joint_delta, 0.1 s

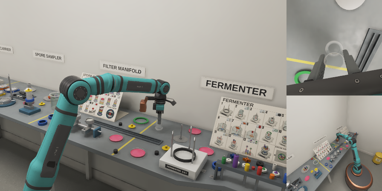R joints 3 19 83 0 77 -138, 850 -34 83, 0 0 -100, -71 -71 0, 42. Base. Camera -167 -1050 745, 62 72 -33, 76 -64 3

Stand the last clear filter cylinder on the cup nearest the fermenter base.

R475444527500529525496 B500500500
